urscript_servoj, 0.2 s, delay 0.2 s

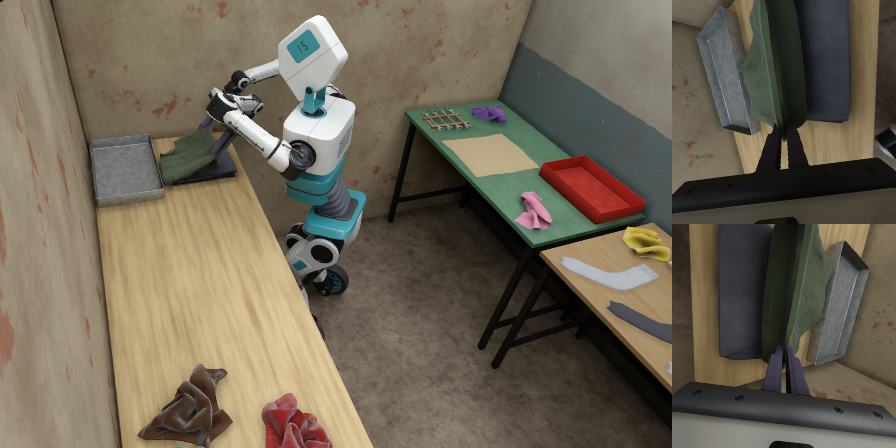R joints 107 41 -106 99 -90 47 -70, 591 -88 931, 46 41 -79, 59 52 61, 7. L joints 120 4 -111 107 89 -93 48, 451 73 931, 46 40 -79, -60 -52 -61, 10. Torso joints 277. Base. Camera -455 1639 2134, 17 -74 -66, -94 -31 11
servoj([1.8618, 0.7086, -1.8521, 1.7262, -1.5749, 0.8191, -1.2246]) # right
rq_move(241) # right
servoj([2.1020, 0.0759, -1.9413, 1.8719, 1.5600, -1.6193, 0.8344]) # left
rq_move(235) # left
set_torso([0.277])
set_base([0.000, 0.000, 0.0000])

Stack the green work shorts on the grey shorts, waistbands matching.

servoj([1.8532, 0.7389, -1.8701, 1.7672, -1.5977, 0.8248, -1.2129]) # right
servoj([2.0828, 0.0395, -1.9463, 1.8736, 1.5719, -1.6019, 0.8809]) # left
rq_move(244) # left
set_base([0.000, 0.000, -0.0004])
